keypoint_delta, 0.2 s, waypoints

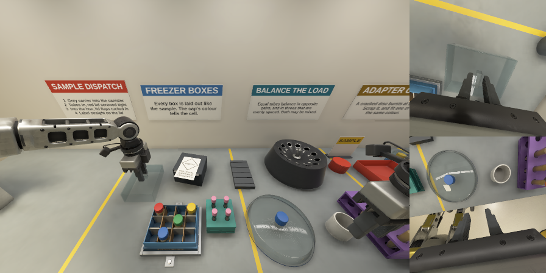R 318 299 123, 0 100 0, 100 0 5, 34. L -242 416 363, 0 100 0, -1 0 100, 23. Base. Camera 481, 0 55 84, 100 0 0

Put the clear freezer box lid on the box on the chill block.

R500500500500500500500500500 L500500500500500483500500516 B500500500
